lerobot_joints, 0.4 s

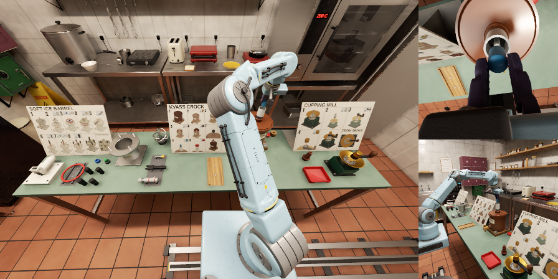R joints -31 49 -79 85 34 90 -77, 635 -90 322, 26 1 -96, 1 -100 -1, 20. Torso joints 536. Base. Head 0 49. Camera 18 185 721, 66 0 -75, 0 -100 0
{"j1.pos": -31.4, "j2.pos": 49.0, "j3.pos": -79.4, "j4.pos": 85.2, "j5.pos": 33.6, "j6.pos": 90.0, "j7.pos": -77.0, "grip.pos": 28, "t1.pos": 536.4, "forward.pos": 0.0, "left.pos": 0.0, "turn_left.pos": 0.0, "pan.pos": 0.1, "tilt.pos": 48.8}

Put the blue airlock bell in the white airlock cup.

{"j1.pos": -31.4, "j2.pos": 50.5, "j3.pos": -78.0, "j4.pos": 87.3, "j5.pos": 36.0, "j6.pos": 87.3, "j7.pos": -77.3, "grip.pos": 24, "t1.pos": 536.4, "forward.pos": 0.0, "left.pos": -0.1, "turn_left.pos": 0.0, "pan.pos": 0.1, "tilt.pos": 48.8}
